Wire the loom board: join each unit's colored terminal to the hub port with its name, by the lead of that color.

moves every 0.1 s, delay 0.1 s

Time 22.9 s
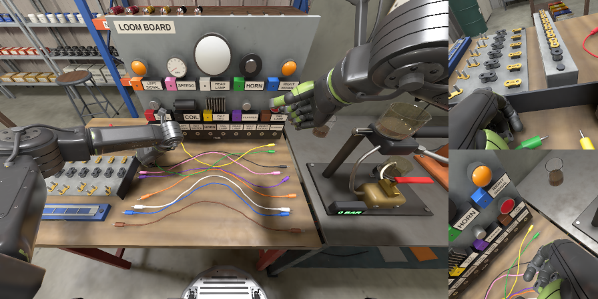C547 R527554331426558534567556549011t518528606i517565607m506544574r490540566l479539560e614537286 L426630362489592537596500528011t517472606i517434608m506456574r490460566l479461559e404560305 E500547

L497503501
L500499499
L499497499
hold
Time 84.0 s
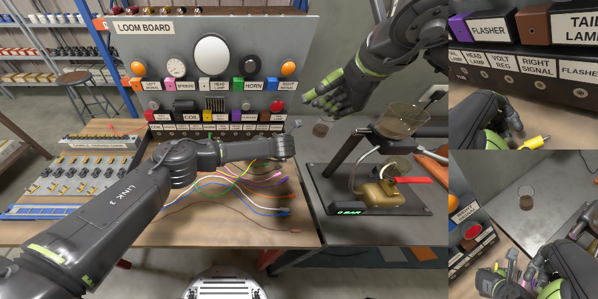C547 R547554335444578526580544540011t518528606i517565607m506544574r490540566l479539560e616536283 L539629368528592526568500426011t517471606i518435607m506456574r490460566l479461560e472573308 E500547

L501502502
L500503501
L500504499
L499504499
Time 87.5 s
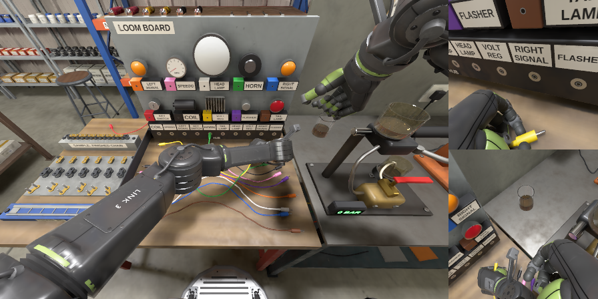C547 R547554336444578526580544540011t518528606i517565607m506544574r490540566l479539560e616536283 L540634369528592527568501426001t518465606i519443607m506456565r490459558l479460553e474575307 E500547

L499489494t501486492i502513492r499499499l500499499
L498480490500500499500t501488494i501512493m500499499
L496473486500499498500t501492497i499507496m500499499r500499499l500499499
L495474486500496495500t502494497i497506497r500499499
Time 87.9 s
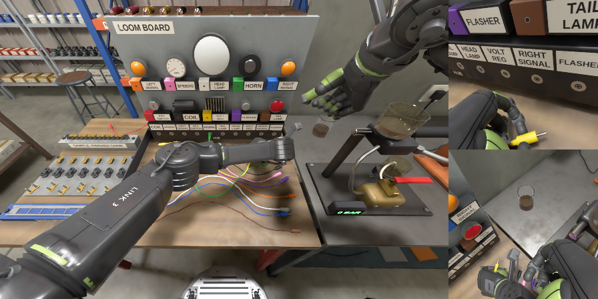C547 R547554336444578526580544540011t518528606i517565607m506544574r490540566l479539560e616536282 L540629366529592526568500427000t516465606i524445608m506455564r490458557l478458552e470572309 E500547

L494480488499492491500t503492496i497507496m500500499
L493486490499489488500t503490495i501509495r500499499
L492490492499488487500t501494497i501506497
L492493494498487487500e489499503
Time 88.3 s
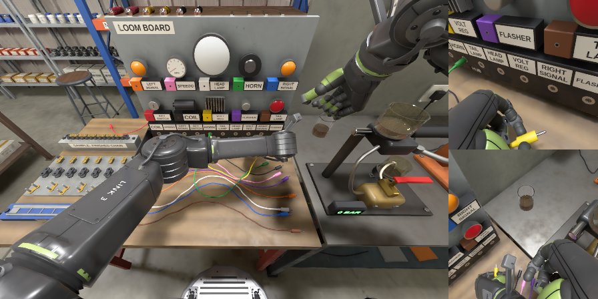C547 R547554335444578526580544540011t518528606i517565607m506544574r490540566l479539560e616536283 L538621362538587530576489436001t518465606i520444608m506455563r490457556l478458551e464572311 E500547

L492495495498487487500e489498503
L491497497498488487500
L490500498498488487500
L491501499498488487500e488501502
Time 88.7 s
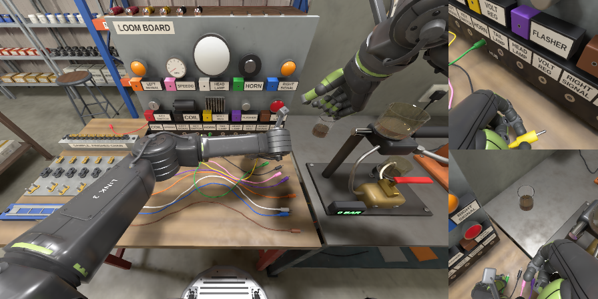C547 R547554335444578526580544540011t518528606i517565607m506544574r490540566l479539560e616536283 L534620360549579536583470453001t518465606i519444608m506455562r490457556l478458551e458573312 E500547

L491502501499487486500e488500502
L492502503499487486500
L492503504498488487500
L492504506498488487500e491502501
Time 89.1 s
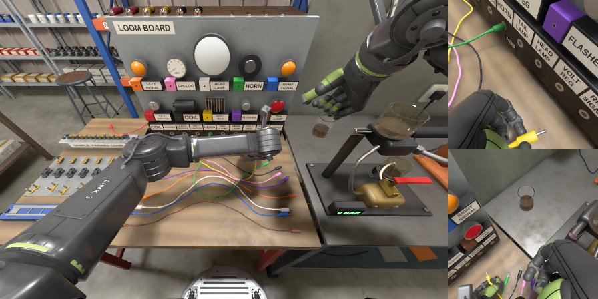C547 R547554335444578526580544540011t518528606i517565607m506544574r490540566l479539560e616536282 L532621362556570544583454468001t518465606i519444608m506455562r490457556l478458551e453575313 E500547

L494504507499488487500e492500501
L494503509499488487500
L495503509498488487500
L496502510498488487500
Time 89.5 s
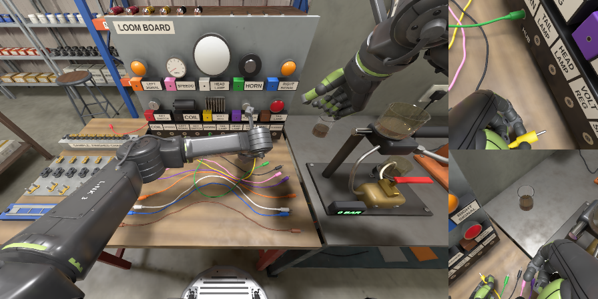C547 R547554335444578526580544540011t518528606i517565607m506544574r490540566l479539560e616536282 L530623366560560553576438484001t518465606i519444608m506455562r490457556l478458551e450577312 E500547

L497502511499489488500
L497502511499490490500
L498501509500492492500
L499500510500495494500
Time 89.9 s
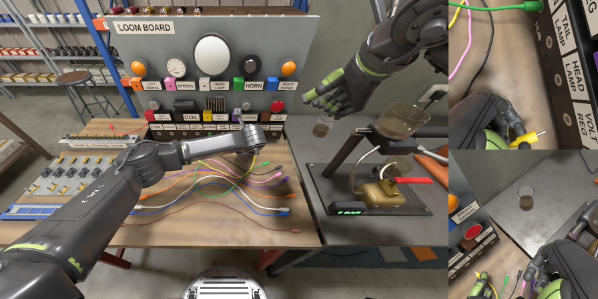C547 R547554335444578526580544540011t518528606i517565607m506544574r490540566l479539560e616536282 L529624371560551562567425497001t518465606i519444608m506455562r490457556l478458551e449580311 E500547

L499500512
L499499510e505493502
hold
L500498500
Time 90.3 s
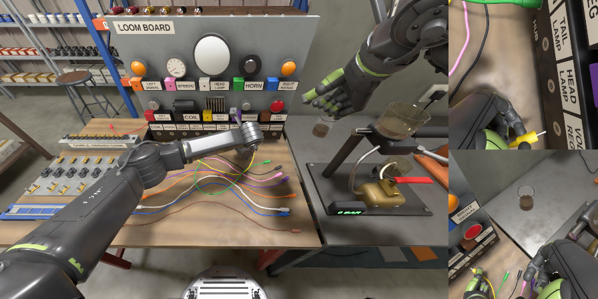C547 R547554335444578526580544540011t518528606i517565607m506544574r490540566l479539560e616536282 L529624376560549563564423499001t518465606i519444608m506455562r490457556l478458551e451578312 E500547

L499499499
hold
L499499500
L499498501e502495502
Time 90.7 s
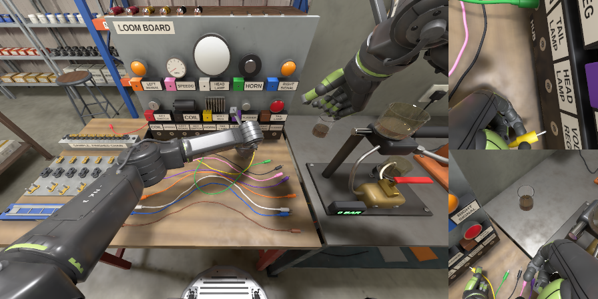C547 R547554335444578526580544540011t518528606i517565607m506544574r490540566l479539560e616536282 L529624376560549563564423499001t518465606i519444608m506455562r490457556l478458551e451578312 E500547

L499498502t501494498i501507496e503492503
L498498503e502492502
L499498503e503494501
L499498503
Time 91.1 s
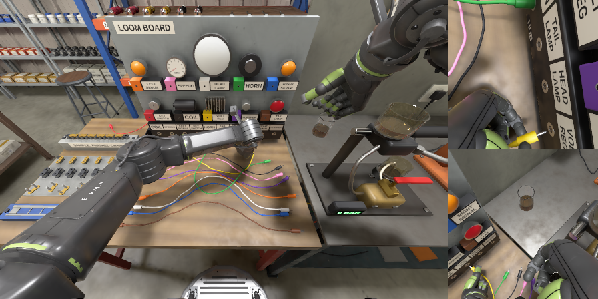C547 R547554335444578526580544540011t518528606i517565607m506544574r490540566l479539560e616536282 L529624378560549563564423499001t518465606i519444608m506455562r490457556l478458551e451575313 E500547

L499498503
L498498503
L497497502
L496496500
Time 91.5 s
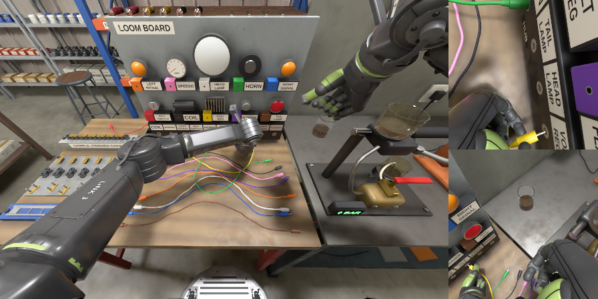C547 R547554335444578526580544540011t518528606i517565607m506544574r490540566l479539560e616536282 L529624379560549563564423499001t518465606i519444608m506455562r490457556l478458551e451575313 E500547

L495495500
L495495500
L496495501t501493497i501507495
L497497502t501490495i502510494
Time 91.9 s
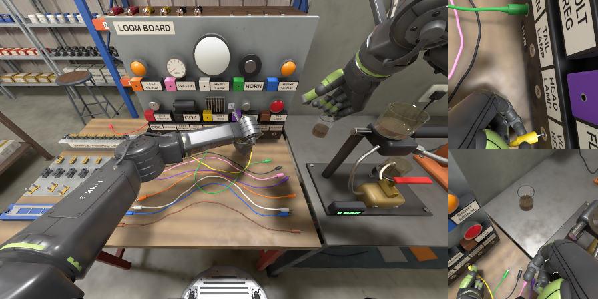C547 R547554335444578526580544540011t518528606i517565607m506544574r490540566l479539560e616536282 L527622379560549563564423499001t518465606i519444608m506455562r490457556l478458551e450574313 E500547

Lt501488494i502511493
Lt501487493i502513492
Lt502486492i503514491
Lt502484491i503515490
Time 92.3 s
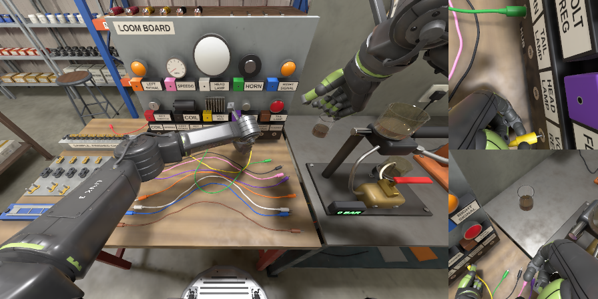C547 R547554336444578526580544540011t518528606i517565607m506544574r490540566l479539560e616536282 L527622380560549563564423499001t517465606i519443608m506455562r490457556l478458551e450574313 E500547

hold
hold
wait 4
L498498501t503482490i504518489
L498497504t503482489i504518488
